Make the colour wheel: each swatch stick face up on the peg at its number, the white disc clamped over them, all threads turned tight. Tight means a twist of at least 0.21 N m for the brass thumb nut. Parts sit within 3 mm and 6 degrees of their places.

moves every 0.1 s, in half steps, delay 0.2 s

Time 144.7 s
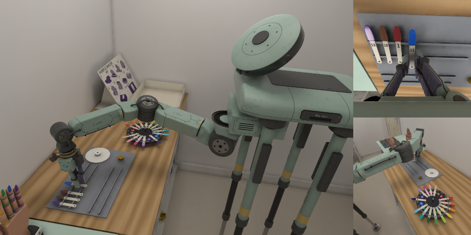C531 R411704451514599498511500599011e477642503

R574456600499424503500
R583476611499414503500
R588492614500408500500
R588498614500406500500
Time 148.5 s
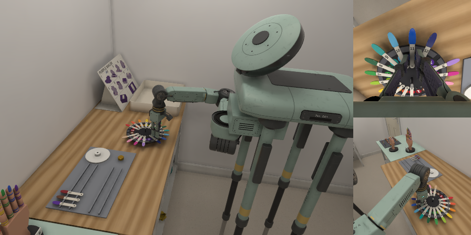C531 R487705550496600502453500412017e577653564

R500492500
R499482498500502500500
R493466490500508500500
R483456475501518502500
R461456449501538502500
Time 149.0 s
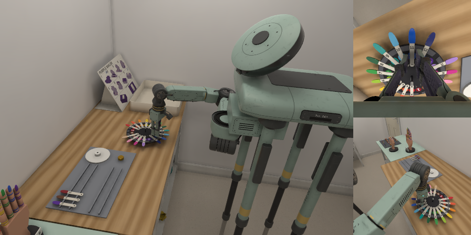C531 R486702549496600502452500412017e577653564

R442462421501560502500
R426478400501576502500
R416490385501586502500
R414498382501588502500
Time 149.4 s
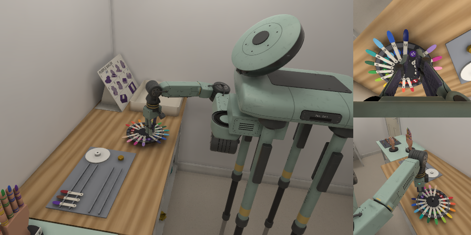C531 R478694537496600504427500432017e567645564

R414500384501588502500
R414500382503590501500
R413500380503590501500
R415500383504588502500
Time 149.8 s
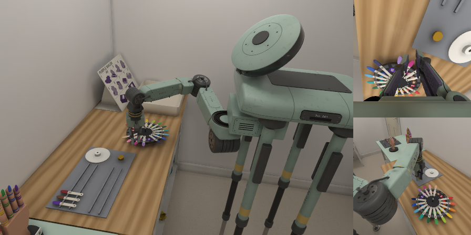C531 R460693513500600507401501488017e540635559

R415500383504590502500
R413500380503592501500
R414500384500590500500
R414500384500588500500
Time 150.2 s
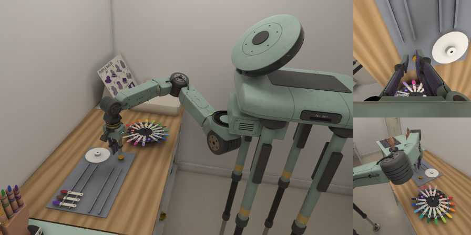C531 R442693488506599509413500550017e511628543

R415500383502590499500
R415506383502588499500
R415514383500588500500
R425532401500576500500
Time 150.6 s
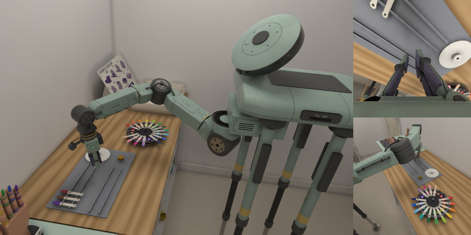C531 R427693467511599506452500588017e490629521

R440546420500562500500
R461554452500540500500
R479554476499524503500
R491542497
